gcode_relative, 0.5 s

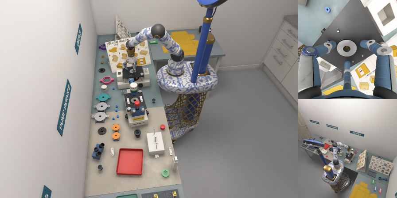R 434 -84 972, 0 1 -100, 29 -96 0, 70, tips 0 -40 147, 38 22 147, -39 23 147. Base. Camera 469 1276 2093, -9 -66 -75, -99 13 0

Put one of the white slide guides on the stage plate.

G91 G1 X62.0 Y59.4 Z87.2 A-0.2 B-0.3 C11.6 S36.4
M100 (thumb) 0.0 9.5 0.1
M100 (index) -8.3 -4.7 0.2
M100 (middle) 10.3 -6.3 0.3
